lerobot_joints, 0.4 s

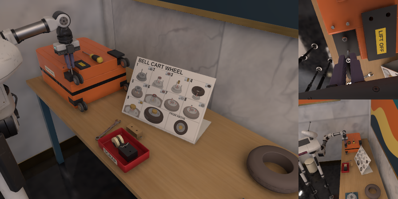R joints -59 106 78 93 72 101 -99, 746 94 241, -1 -1 -100, 88 -47 -1, 10. Torso joints 563. Base. Camera -142 -635 745, 79 28 -55, 33 -94 0
{"j1.pos": -59.3, "j2.pos": 106.0, "j3.pos": 78.4, "j4.pos": 92.6, "j5.pos": 72.3, "j6.pos": 100.6, "j7.pos": -98.6, "grip.pos": 9, "t1.pos": 562.9, "forward.pos": 0.0, "left.pos": 0.0, "turn_left.pos": 0.0}

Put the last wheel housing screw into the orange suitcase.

{"j1.pos": -59.5, "j2.pos": 105.2, "j3.pos": 79.2, "j4.pos": 93.5, "j5.pos": 73.0, "j6.pos": 99.7, "j7.pos": -98.9, "grip.pos": 0, "t1.pos": 562.9, "forward.pos": 0.1, "left.pos": 0.0, "turn_left.pos": 0.0}
